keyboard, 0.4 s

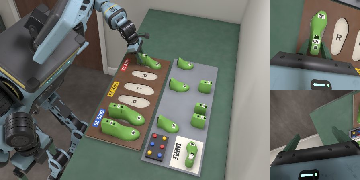R -300 802 394, 0 100 0, 47 0 88, 110. L 40 1051 1189, 39 91 -11, -29 1 -96, 40. Base. Camera 1099, 0 74 67, 100 0 0

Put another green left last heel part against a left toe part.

L> f12 x11
